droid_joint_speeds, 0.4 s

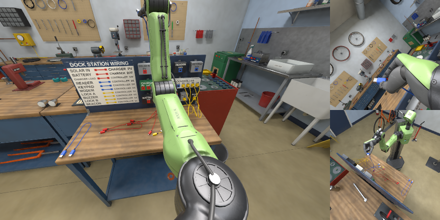R joints 90 47 77 -82 84, 538 -622 622, 98 -17 -13, -17 -99 3, 2, tips 16 35 124, 16 59 126, 6 45 63, -10 43 55. Torso joints 664. Base. Head -60 36. Camera 94 -76 556, 41 -70 -58, -86 -50 0

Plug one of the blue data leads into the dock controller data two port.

[0.32, -0.15, -0.25, 0.13, -0.21, 1.00, -0.002, -0.003, 0.001, 0.000, -0.001, -0.002, 0.000, 0.000, 0.000, 0.000, 0.000, 0.000, 0.000, 0.000, 0.000, 0.000, 0.00, 0.00]
